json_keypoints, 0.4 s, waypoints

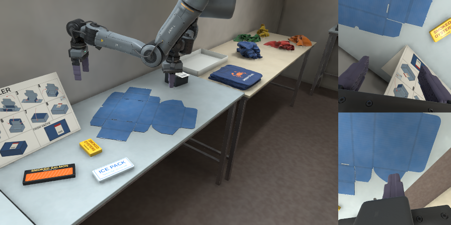R 148 13 207, 0 0 -100, -97 -26 0, 0. L 561 121 278, 0 0 -100, 0 100 0, 94. Base. Camera 82 1330 818, 4 -86 -51, -100 -8 5
{"right": {"points": [148.6, 13.5, 327.1, 157.8, 16.1, 207.1, 138.5, 10.9, 207.1]}, "left": {"points": [561.5, 120.6, 397.9, 561.3, 177.8, 278.0, 561.3, 63.8, 277.8]}, "base": [0.0, 0.0, 0.000]}

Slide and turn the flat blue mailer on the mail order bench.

{"right": {"points": [148.6, 14.0, 327.1, 159.9, 17.1, 207.1, 136.9, 10.8, 207.1]}, "left": {"points": [561.4, 121.1, 398.1, 561.4, 178.1, 278.1, 561.4, 64.1, 278.1]}, "base": [-2.8, 4.2, -0.185]}
